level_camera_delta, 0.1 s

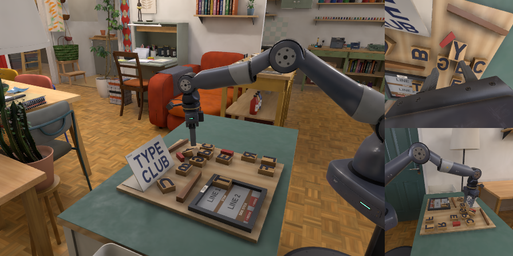R 12 432 909, 8 100 -5, -2 5 100, 54. Base. Camera 540, 1 39 92, 100 -2 0

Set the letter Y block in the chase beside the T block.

R490503519502541494500
